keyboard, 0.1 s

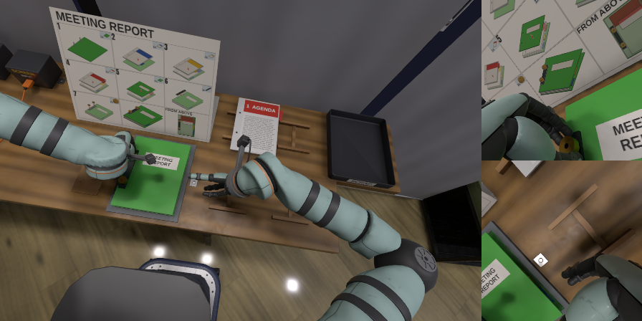R -34 561 190, -93 34 12, 34 94 -4, 81, tips 13 -10 103, 18 89 104, 3 90 105. L -235 632 299, 1 100 0, 30 -1 -95, 18, tips 12 -23 105, 18 -54 105, 3 -54 105. Base. Camera 679, 11 90 42, 99 -12 0

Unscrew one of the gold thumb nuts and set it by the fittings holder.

L> q1 x17 thumb 0 -1 -1
